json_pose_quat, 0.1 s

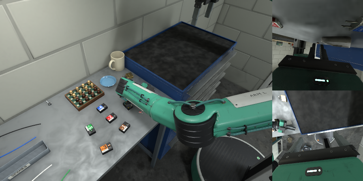R 568 108 1242, 0 0 -100, 0 -100 0, 110. L 531 366 919, -55 -66 -51, 77 -64 0, 16. Camera 260 849 1545, 47 -51 -72, -72 -70 3
{"right": {"position": [0.568, 0.108, 1.242], "rotation": [0.001, 1.000, 0.000, -0.001], "gripper": 0.110}, "left": {"position": [0.531, 0.366, 0.919], "rotation": [0.211, 0.788, 0.366, -0.448], "gripper": 0.016}}

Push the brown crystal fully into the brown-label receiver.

{"right": {"rotation": [0.000, 1.000, 0.000, 0.000]}, "left": {"position": [0.529, 0.364, 0.914], "rotation": [0.209, 0.789, 0.362, -0.450]}}
